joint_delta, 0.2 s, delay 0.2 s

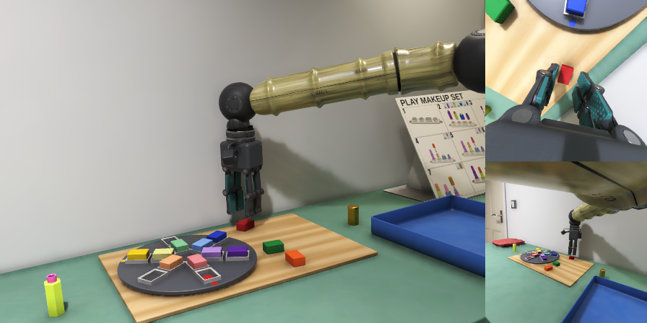R joints 100 22 72 63 105 81 -66, 955 -120 63, 0 0 -100, 97 25 0, 37. Torso joints 499. Camera 142 492 371, 78 -59 -20, -61 -79 -5

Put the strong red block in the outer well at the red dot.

R491501496505495488505500
